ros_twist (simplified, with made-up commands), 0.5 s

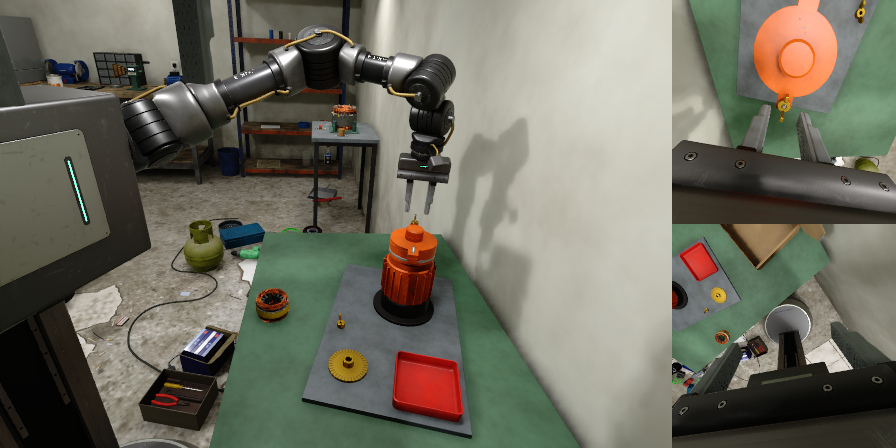R 452 -64 1354, 0 0 -100, 0 -100 0, 110. L 533 572 1034, 0 0 -100, -98 -19 0, 34. Base. Camera 647 -216 1372, -33 83 -45, 92 39 4

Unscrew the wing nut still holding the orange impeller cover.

right_twist: {linear: {x: 0.000, y: 0.000, z: 0.000}, angular: {x: 0.00, y: 0.00, z: 0.00}}
right_gripper: {position: 0.110}
left_twist: {linear: {x: 0.000, y: 0.001, z: -0.057}, angular: {x: 0.00, y: 0.00, z: 0.00}}
left_gripper: {position: 0.034}
cmd_vel: {linear: {x: 0.000, y: 0.000}, angular: {z: 0.000}}
